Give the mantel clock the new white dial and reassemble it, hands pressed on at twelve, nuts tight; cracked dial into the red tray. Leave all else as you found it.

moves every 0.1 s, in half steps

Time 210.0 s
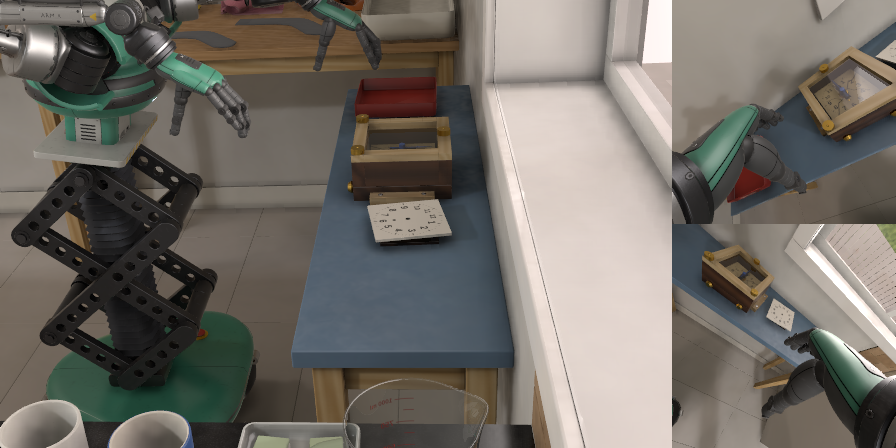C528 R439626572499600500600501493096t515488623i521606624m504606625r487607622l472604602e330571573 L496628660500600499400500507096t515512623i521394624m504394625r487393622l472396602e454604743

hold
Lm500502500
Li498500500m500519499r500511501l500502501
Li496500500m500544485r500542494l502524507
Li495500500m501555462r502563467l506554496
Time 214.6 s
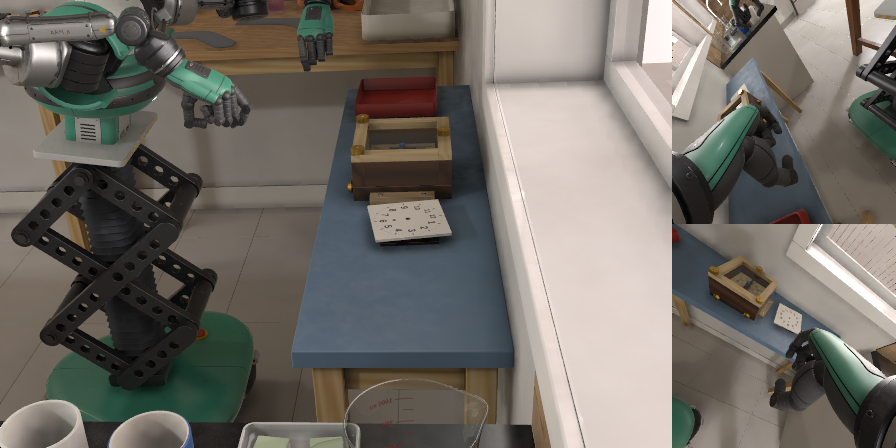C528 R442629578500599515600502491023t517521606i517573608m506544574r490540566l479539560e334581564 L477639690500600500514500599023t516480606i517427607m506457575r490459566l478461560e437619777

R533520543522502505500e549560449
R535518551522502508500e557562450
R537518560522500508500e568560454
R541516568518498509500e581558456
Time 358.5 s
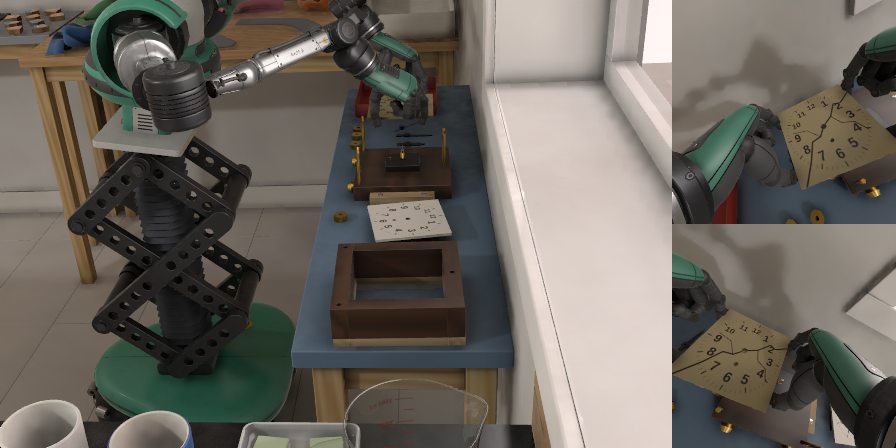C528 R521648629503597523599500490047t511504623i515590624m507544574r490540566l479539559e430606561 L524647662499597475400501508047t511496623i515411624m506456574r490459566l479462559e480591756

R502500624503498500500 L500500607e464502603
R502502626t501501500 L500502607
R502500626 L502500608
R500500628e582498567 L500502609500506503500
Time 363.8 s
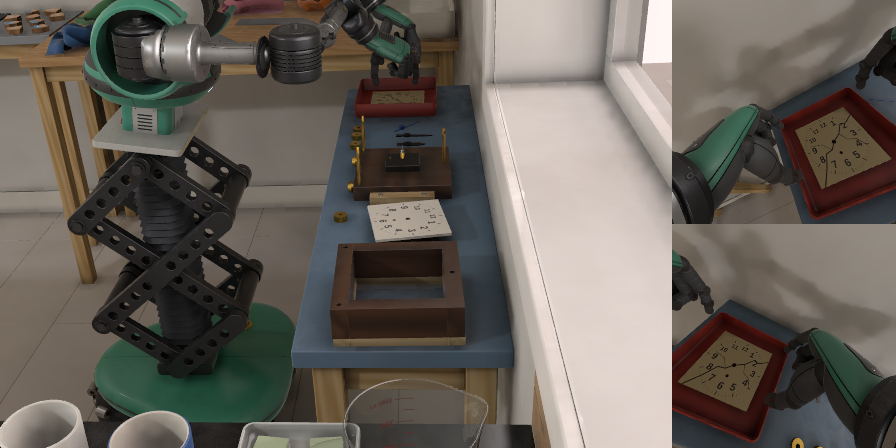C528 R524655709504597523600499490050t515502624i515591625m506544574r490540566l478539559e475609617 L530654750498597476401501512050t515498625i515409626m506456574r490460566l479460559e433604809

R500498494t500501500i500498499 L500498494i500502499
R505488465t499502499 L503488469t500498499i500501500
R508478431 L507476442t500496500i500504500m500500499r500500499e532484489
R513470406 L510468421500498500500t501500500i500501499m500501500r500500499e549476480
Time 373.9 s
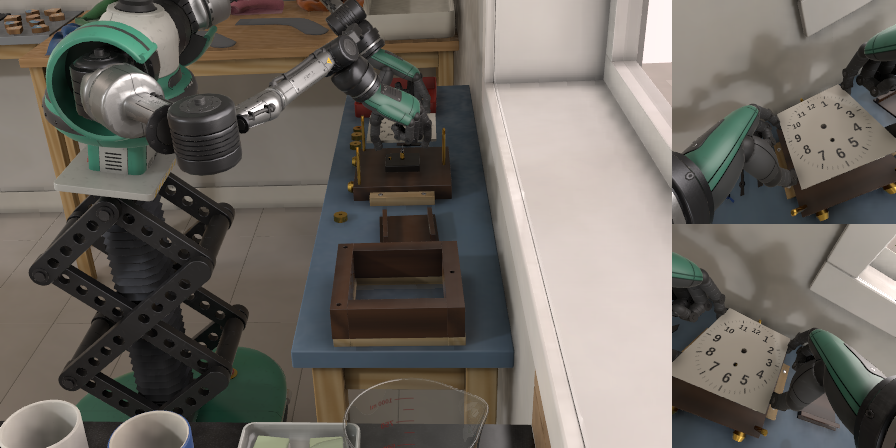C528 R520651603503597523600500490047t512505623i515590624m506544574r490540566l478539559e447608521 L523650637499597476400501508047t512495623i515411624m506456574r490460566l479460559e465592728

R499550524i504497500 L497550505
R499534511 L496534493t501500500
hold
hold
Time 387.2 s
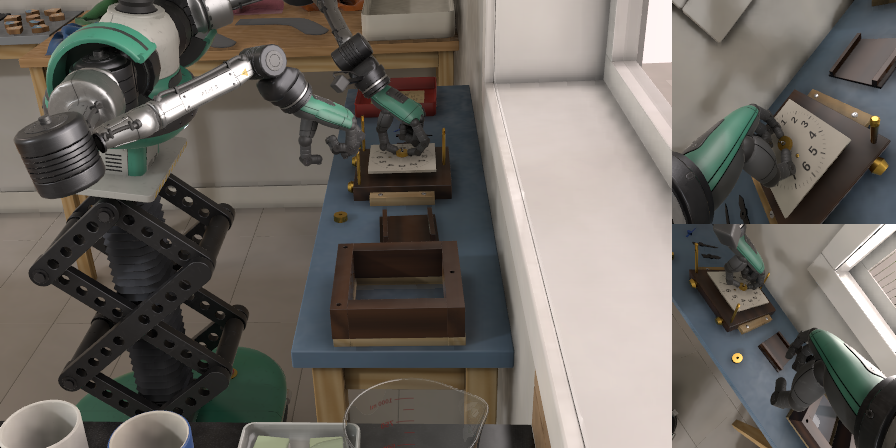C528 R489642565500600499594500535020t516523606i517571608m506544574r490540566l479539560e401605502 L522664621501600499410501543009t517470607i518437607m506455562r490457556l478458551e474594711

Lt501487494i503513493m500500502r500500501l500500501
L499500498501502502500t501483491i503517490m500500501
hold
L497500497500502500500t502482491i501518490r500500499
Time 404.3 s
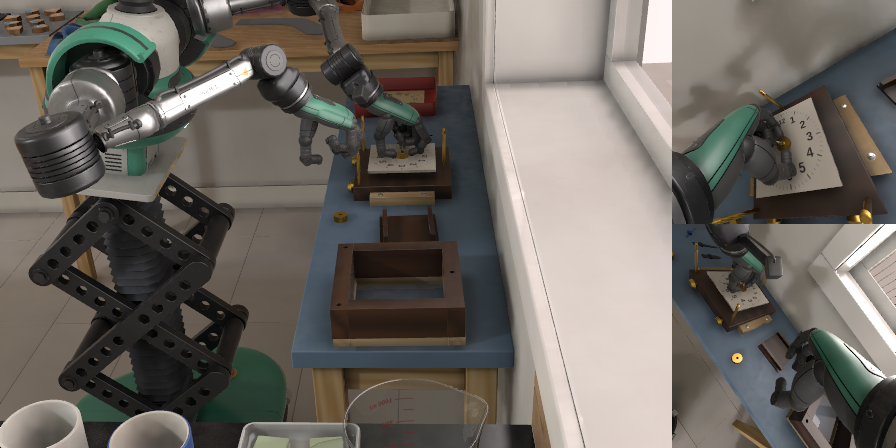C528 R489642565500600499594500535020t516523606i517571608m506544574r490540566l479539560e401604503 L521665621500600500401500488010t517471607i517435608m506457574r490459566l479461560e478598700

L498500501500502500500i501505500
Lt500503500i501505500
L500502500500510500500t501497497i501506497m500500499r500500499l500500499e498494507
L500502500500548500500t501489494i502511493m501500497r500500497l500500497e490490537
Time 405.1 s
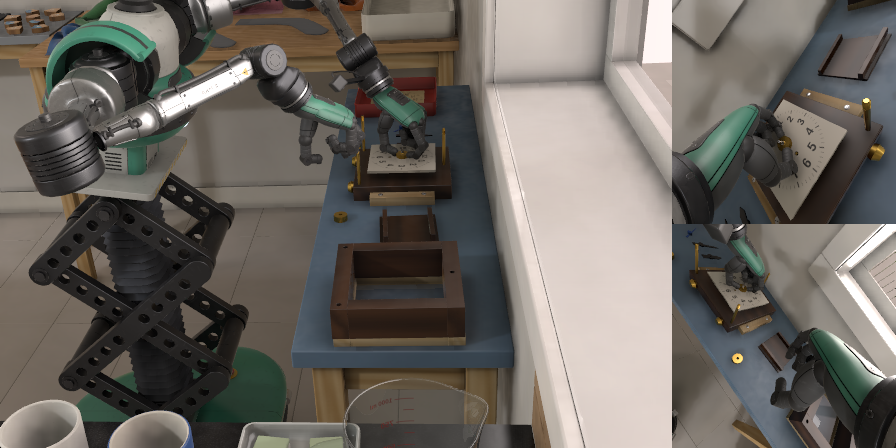C528 R489642565500600499594500535020t516523606i517571608m506544574r490540566l479539560e401604503 L522665621500600500421500561008t520470606i520437608m506457569r490459561l479460556e474597713

L500502497500584500500m500500497r500500497l500500498
L502502499500580500500i501519489m500500497l500500498
L503502500498578501500m500500497r499500497l500499498
L507502502498580501500
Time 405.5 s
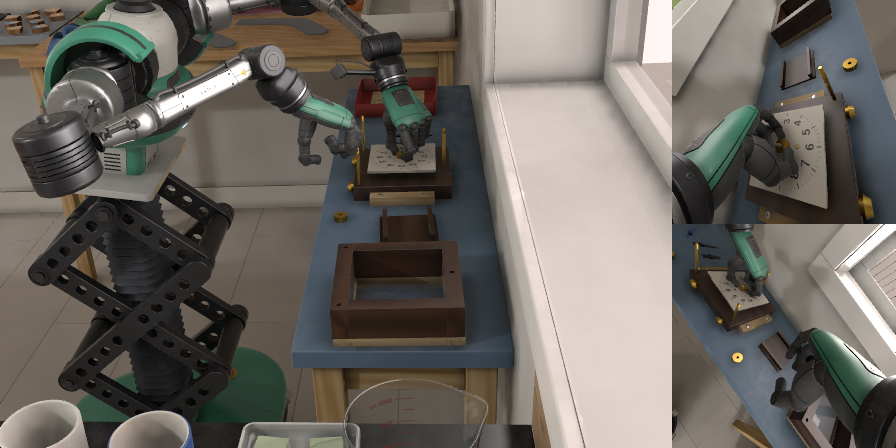C528 R489642565500600499594500535020t516523606i517571608m506544574r490540566l479539560e401604502 L521665620500600501467499594007t522470607i518438608m506457565r490460558l479460553e473601715

L507502502498582501500i503517489m500499498r500499498l500499498e511570473
L506502500498594501500
L506502500498602501500t494483490m500499498
L506502500498576501500t493484491m500499499r499499499l500499499
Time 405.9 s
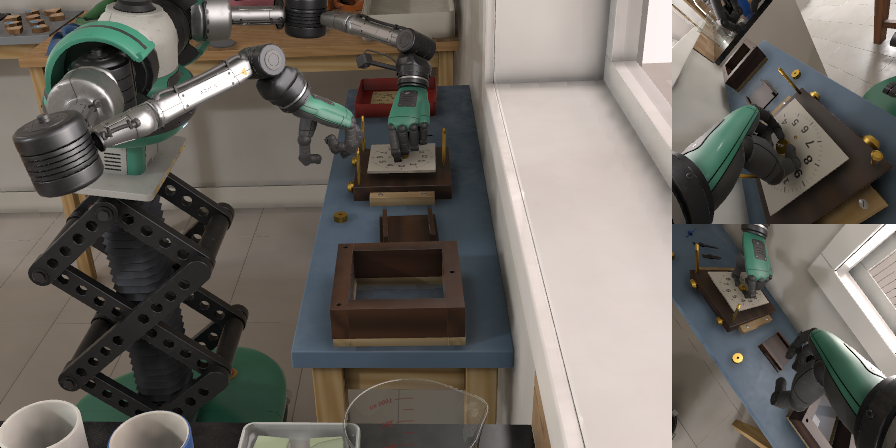C528 R489642565500600499594500535020t516523606i517571608m506544574r490540566l479539560e401604503 L521665619500600500532500595004t526467606i518439608m506456563r490459557l478459552e476613705

L508502501498534501500
Lt494485492i504518490r499499499
L514502501
Lt495490495i503515491r500499500
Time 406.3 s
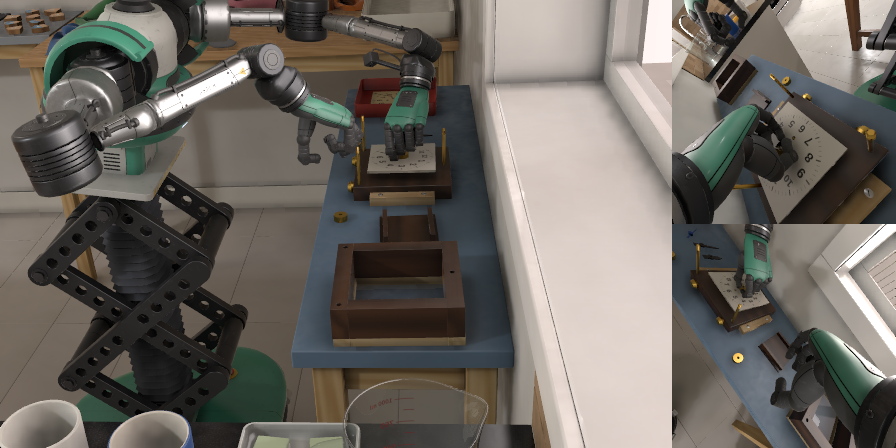C528 R489641565501600499594500535020t516523606i517571608m506544574r490540566l479539560e401604503 L520665619500600499540501592000t526456601i519443607m506455563r490458556l478458551e477614701

Lt497499500i501505497
L516500507t501508503i500497500r500501500
Lt500509505i499496501r500501500
Lt499510504i499495501
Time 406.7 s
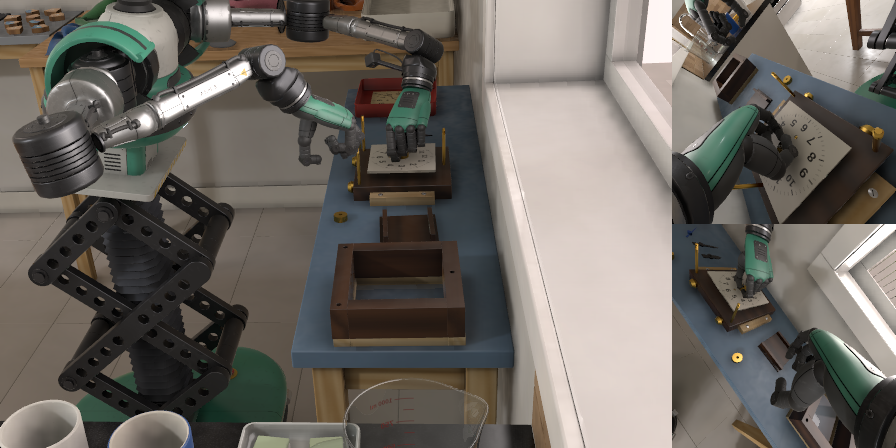C528 R489642565500600499594500535020t516523606i517571608m506544574r490540566l479539560e401604502 L521665619500600499540500592000t529454599i519441607m506455563r490458556l478458551e477614701

Lt498512506
L509498508t498514506i499494500m500500501l500500501
L509486508t494519507i499495500m500501505r500501504l500501501
L509470508t489523508m500500506l501503504
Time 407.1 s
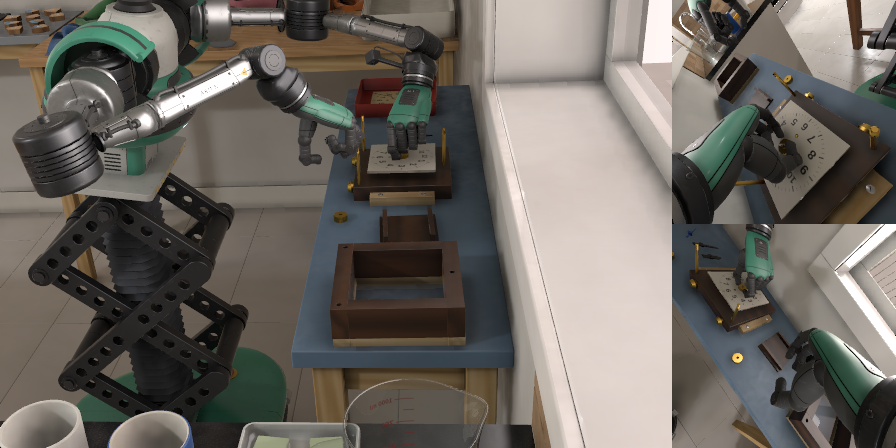C528 R489642565500600499594500535020t516523606i517571608m506544574r490540566l479539560e401604503 L522663620501600500539500592008t527468605i517435608m506456566r490459558l478459552e477613701

L507452512t488520504m500500506r500501507l501502506e501474507
L504440520501496502500t492503500i500499500m500500506l500500504e499468517
L510450549500488500500t497495499m500501505r500500504l500500502e492476540
L516472578500482500500r500500502l500500502e482488562
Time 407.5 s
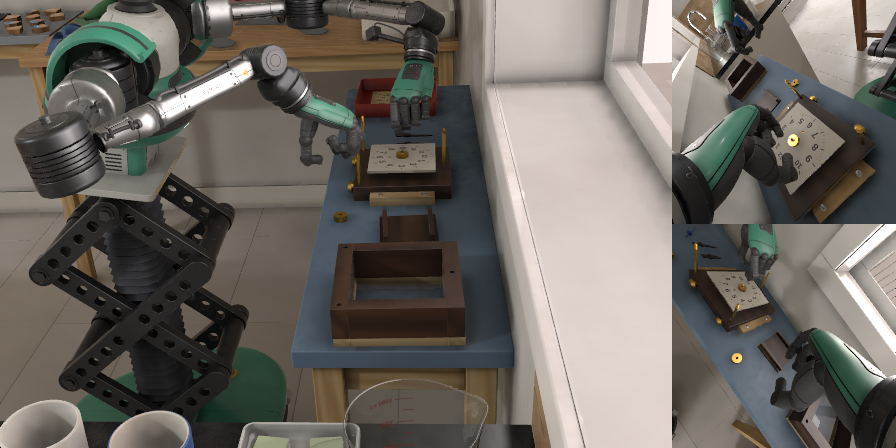C528 R489642565500600499594500535020t516523606i517571608m506544574r490540566l479539560e402604503 L524653627501600500534500594015t517475607i517433608m506456573r490460564l478460557e477608706

L521492597500480500500t500496499r500500502e477498569
L522498599500480500500e474500566
L523504596501480502500l501500501e471502558
L521510594501480502500e471504553
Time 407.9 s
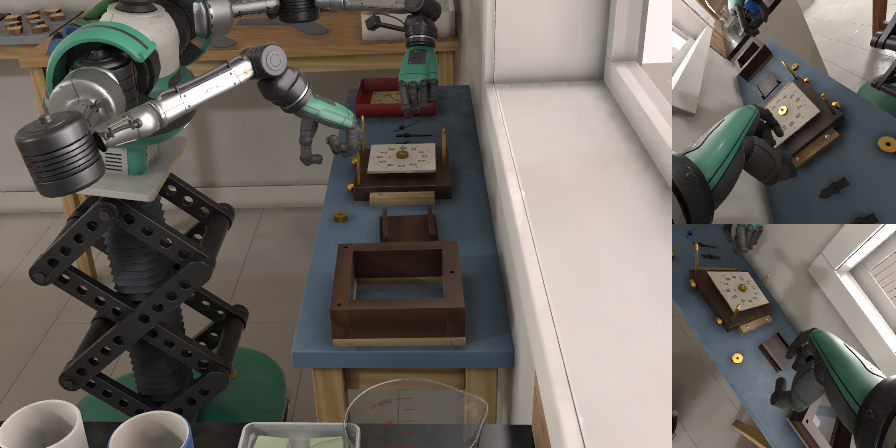C528 R489642565500600499594500535020t516523606i517571608m506544574r490540566l479539560e401604503 L529653647501600500520500598012t517473606i517433608m506457574r490460566l479460559e471608720

L518530584500482500500e473510546
L514558569500486500500l500501501
L510564549500490500500
L506558532501492502500
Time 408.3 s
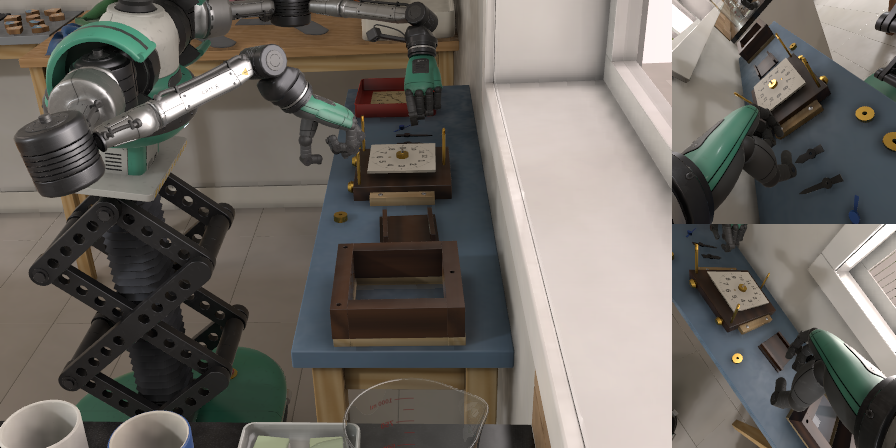C528 R489642565500600499594500535020t516523606i517571608m506544574r490540566l479539560e401604503 L531664660500600499510501599012t517473606i517433608m506457574r490460566l479461560e466612727

L503536516
hold
L500500500
hold
L500500500
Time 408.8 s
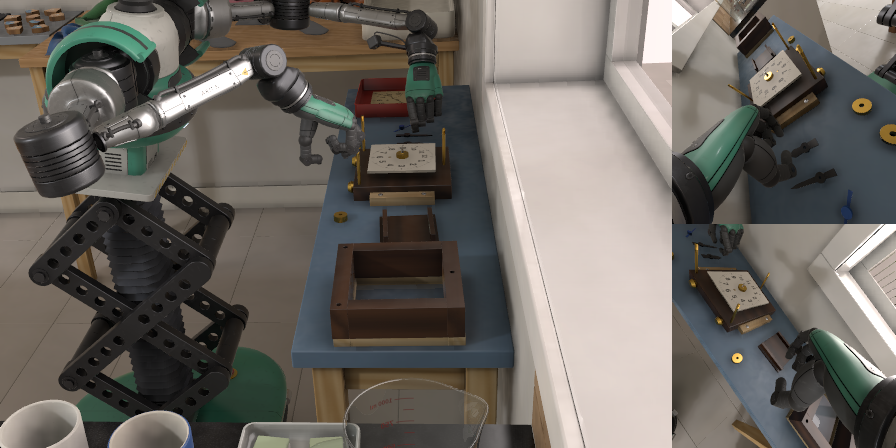C528 R489642565500600499594500535020t516523606i517571608m506544574r490540566l479539560e401604503 L532667662500600500509500600012t517473606i517433608m506457574r490460566l478461560e466614728

L501516502500502500500
L501538504499506498500
L501544504
L501534504500504500500
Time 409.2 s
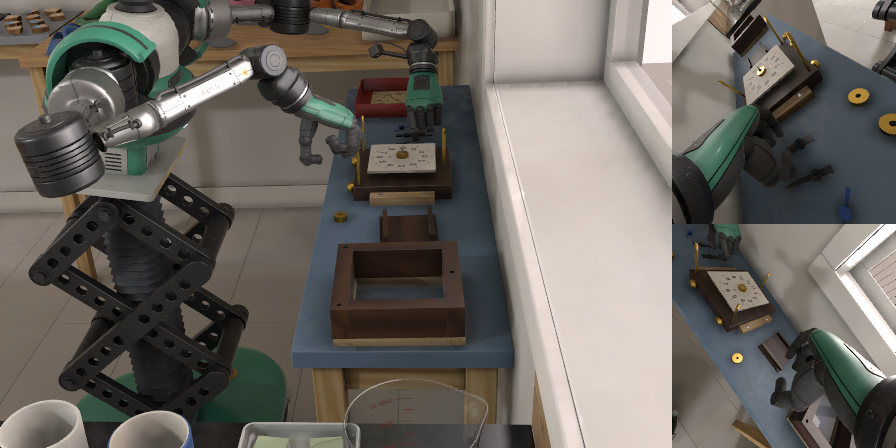C528 R489642565500600499594500535020t516523606i517571608m506544574r490540566l479539560e401604503 L532673662500600499511501599012t517473606i517433608m506457574r490460566l478461560e466617727

L498524501
L497522500e500504497
L500516500e502498499
hold
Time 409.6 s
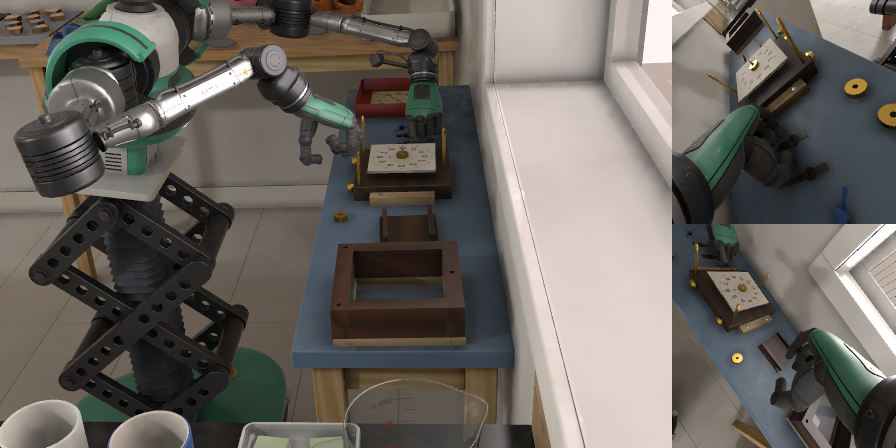C528 R489642565500600499594500535020t516523606i517571608m506544574r490540566l479539560e401604503 L532677662500600499513501599012t517473606i518434607m506457574r490460566l478461560e466617726

hold
hold
Lt501499500i500501501
Lt500495500i500504501
hold
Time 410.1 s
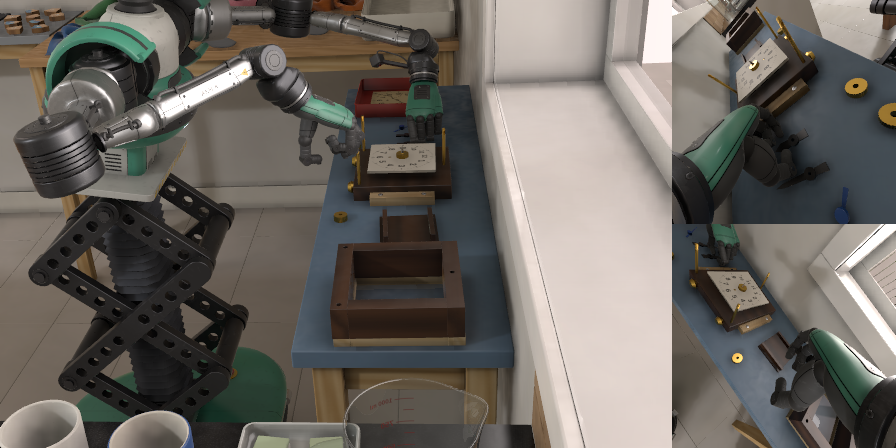C528 R489642565500600499594500535020t516523606i517571608m506544574r490540566l479539560e401604503 L532677662500600499513501599009t517470606i518436607m506457574r490460566l478461560e466617726

Li500504501
Li500504500
Lt500499500i500504500
Lt500498500i500504500
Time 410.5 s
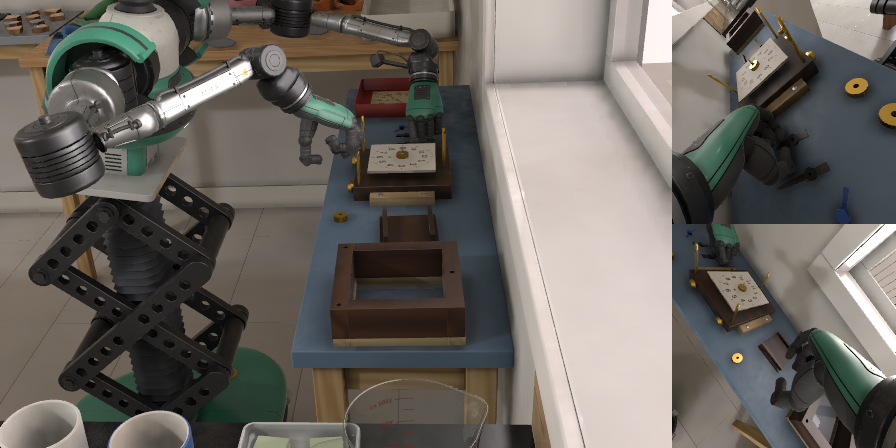C528 R489642565500600499594500535020t516523606i517571608m506544574r490540566l479539560e401604503 L532677662500600499513501599004t517467606i518440607m506457574r490460566l478461560e466617726

Lt500497500i500504501
Li500504501
Lt500500499i500501500
Li500501499m500500498r500500498l501499498
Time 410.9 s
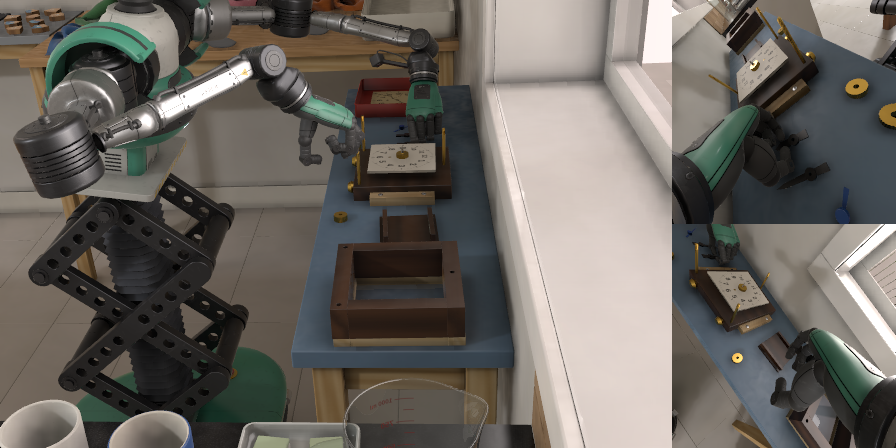C528 R489642565500600499594500535020t516523606i517571608m506544574r490540566l479539560e401604503 L532677662500600499513501599003t517467606i518441608m506457574r490460566l478461560e466617726

Lt501497499i501502499m500500497r500500497l501500497
Lt501497499m500500497
Li500502500m500500497r500500497l500500498
Lm500500497r500499498l500499498
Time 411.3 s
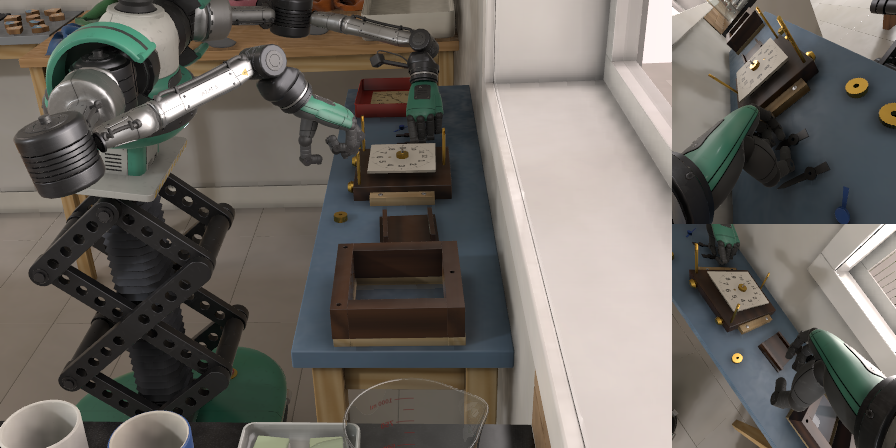C528 R489642565500600499594500535020t516523606i517571608m506544574r490540566l479539560e401604503 L532677662500600499512501599002t518466606i519441607m507456570r490460562l479461556e466617726

L498504501r500499498
L498500501
L498494501
L500486500
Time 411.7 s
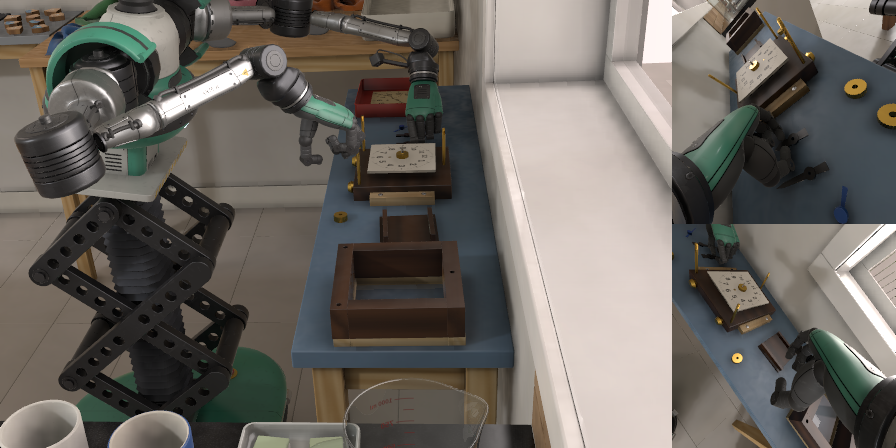C528 R489642565500600499594500535020t516523606i517571608m506544574r490540566l479539560e401604503 L532677663500600500513500599002t518466606i518441608m507456568r490459561l479460555e466617726

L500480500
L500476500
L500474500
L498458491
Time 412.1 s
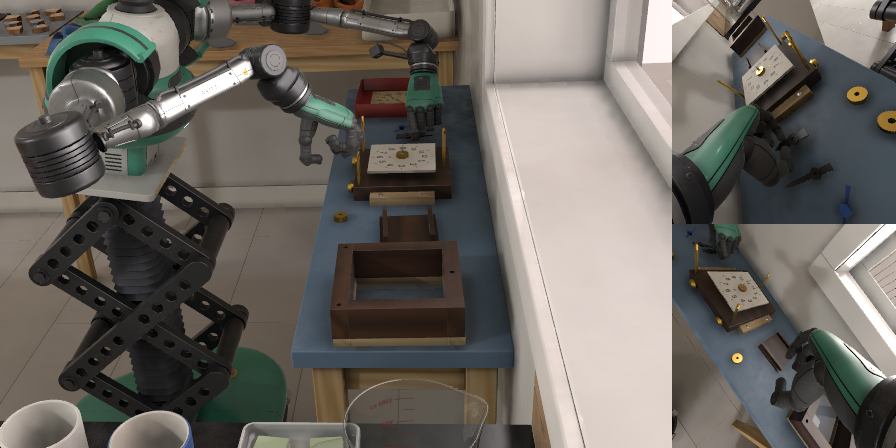C528 R489642565500600499594500535020t516523606i517571608m506544574r490540566l479539560e401604503 L532671662500600500512500599002t518466606i518441608m507456568r490459561l479460555e466616727

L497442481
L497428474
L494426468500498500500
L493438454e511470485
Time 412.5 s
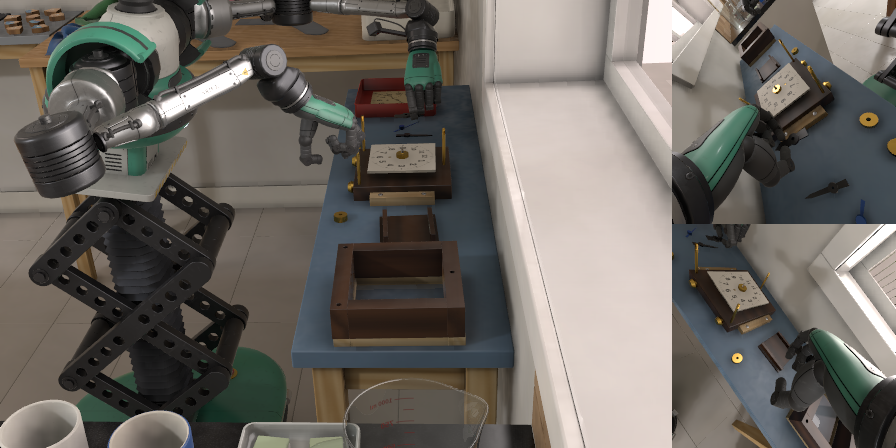C528 R489642565500600499594500535020t516523606i517571608m506544574r490540566l479539560e401604503 L531657657500600500512500599002t518466606i518441608m507457568r490459561l479460555e467611726

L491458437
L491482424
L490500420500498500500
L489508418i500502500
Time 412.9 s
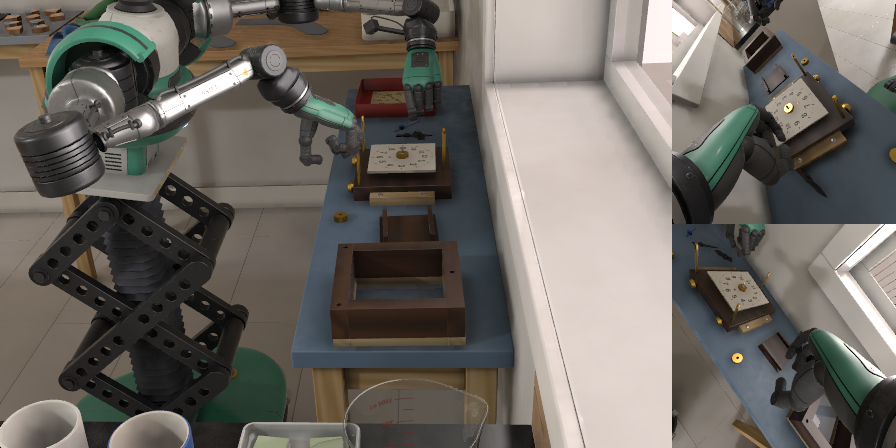C528 R489642565500600499594500535020t516523606i517571608m506544574r490540566l479539560e401604503 L529654641500600500511500599000t518464605i519443607m507457568r490459561l479460555e471608720

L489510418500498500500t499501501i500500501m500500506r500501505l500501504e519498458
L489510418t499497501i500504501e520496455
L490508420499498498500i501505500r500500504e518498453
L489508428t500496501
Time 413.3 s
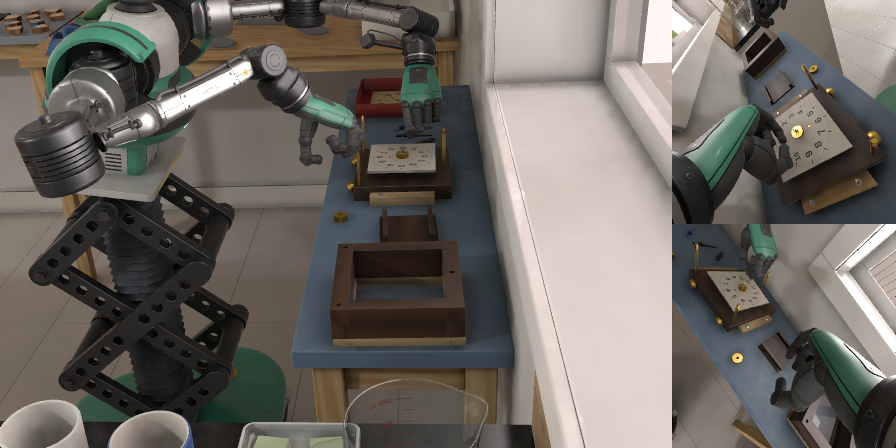C528 R489642565500600499594500535020t516523606i517571608m506544574r490540566l479539560e401604503 L527656624500600500510500600000t517462606i519447608m507457574r490460566l479461559e475608710

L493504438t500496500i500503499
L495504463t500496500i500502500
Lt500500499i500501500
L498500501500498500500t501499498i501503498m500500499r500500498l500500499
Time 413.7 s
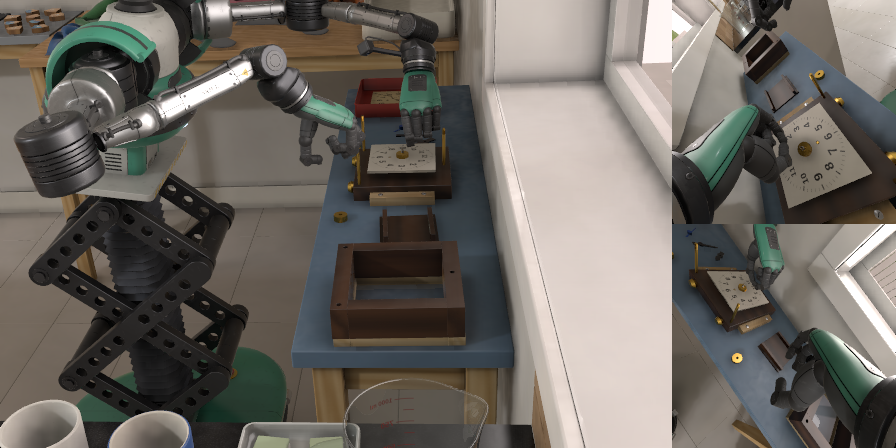C528 R489642565500600499594500535020t516523606i517571608m506544574r490540566l479539560e401604503 L526657617501600500510500600000t517460607i519448608m507457574r490460566l479461559e477609704

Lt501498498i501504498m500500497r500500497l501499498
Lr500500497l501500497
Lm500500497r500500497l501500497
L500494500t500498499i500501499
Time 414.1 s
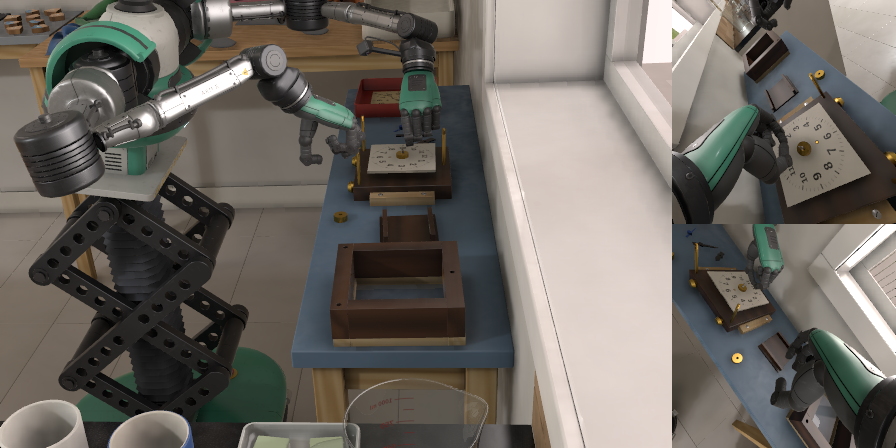C528 R489642565500600499594500535020t516523606i517571608m506544574r490540566l479539560e401604503 L526657617500600500509500600000t518460606i520449608m507457570r490460562l479461556e477609705

L500480500t500504501i499495500m499500500r500500501l500500501
L503470513500494500500t500511501i498487500m500500503l500500503
L509478545500480500500t500514501i498484500m500500502r500500502l500500504
L518490574500468500500m500500502r500500502l500500502
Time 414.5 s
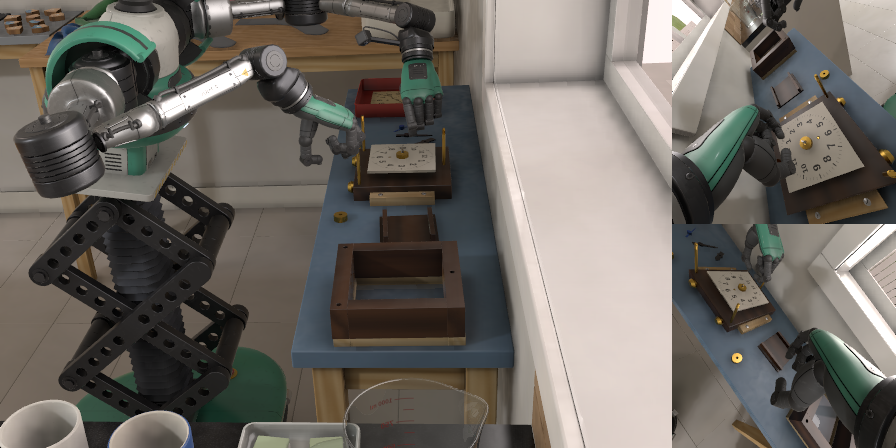C528 R489642565500600499594500535020t516523606i517571608m506544574r490540566l479539560e401604503 L527652623501600500499500600010t517472607i518435608m506457572r490460564l479461559e476607709

L522498591500462500500t500505500m500500502r500500502l500500501e467490579
L524500597500460500500e465488574
L522500599500458500500r500500501e461492572
L523502596498458504500e459496566
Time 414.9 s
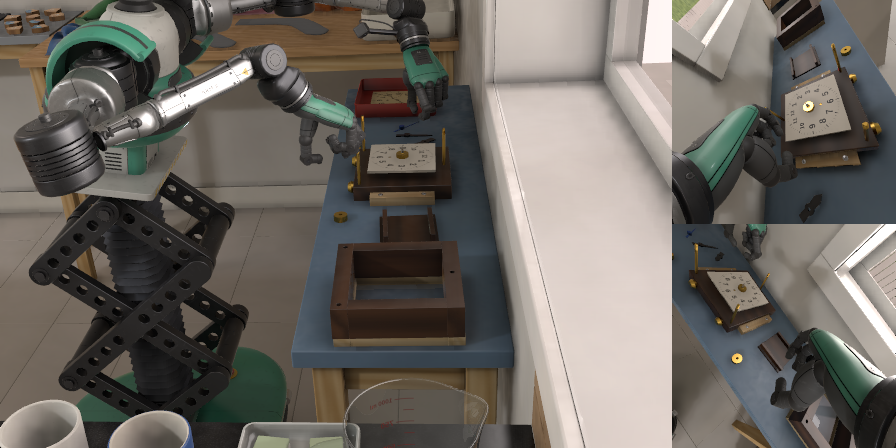C528 R489642565500600499594500535020t516523606i517571608m506544574r490540566l479539560e401604503 L532652643500600499470501595015t518474607i517432608m506457574r490460566l479461559e469605724

L521518594495460512500e464506551
L523534587488464523500e474518535
L522558573480470538500e489534512
L516574557473478546500
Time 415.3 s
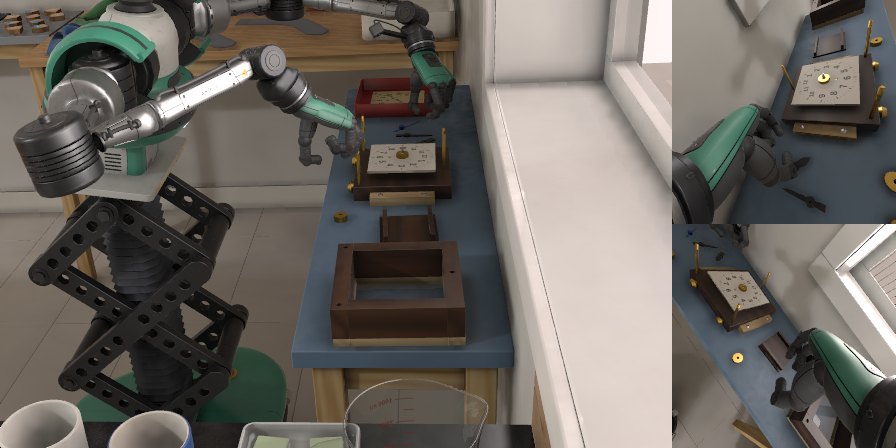C528 R489642565500600499594500535020t516523606i517571608m506544574r490540566l479539560e401604503 L536661660481597486447501585015t518474607i517432608m506457574r490460566l479461559e463609732

L513562541475484542500
L507546528482490531500
L503522513492494515500
hold
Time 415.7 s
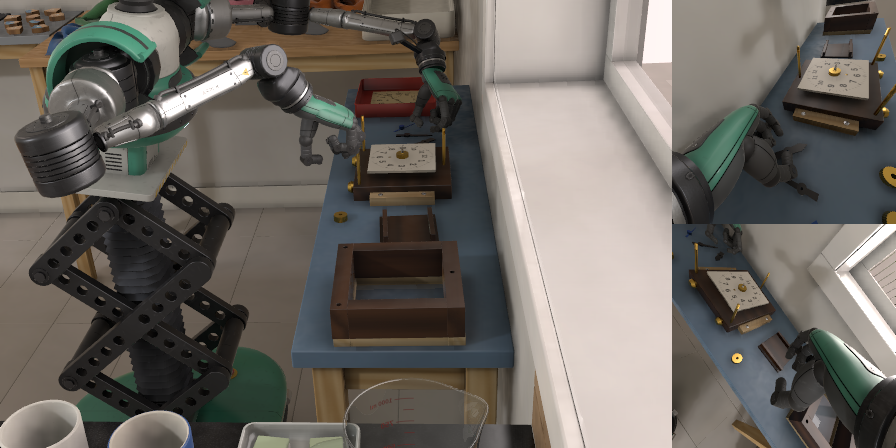C528 R489642565500600499594500535020t516523606i517571608m506544574r490540566l479539560e401604503 L537669664465590474442501581015t518474607i517432608m506457574r490460566l479461559e465616729

hold
hold
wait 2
L500500497
hold
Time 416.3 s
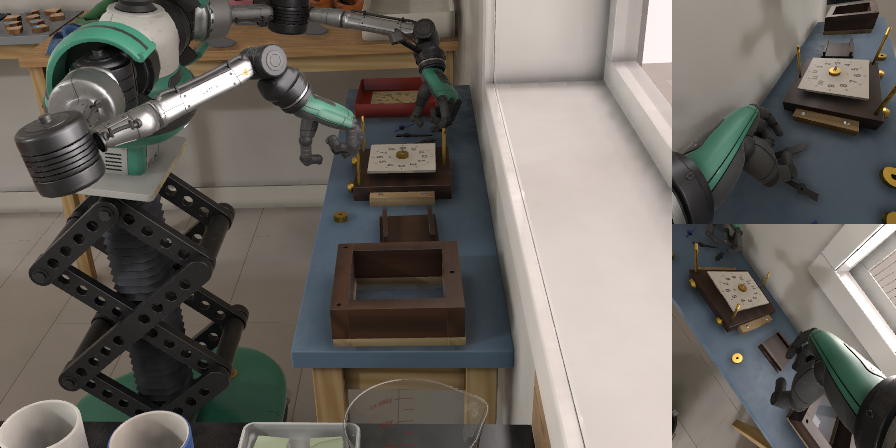C528 R489642565500600499594500535020t516523606i517571608m506544574r490540566l479539560e401604503 L537669664465590474442500581015t518474607i517432608m506457574r490460566l479461559e465616729

hold
hold
L501516502
L501532502
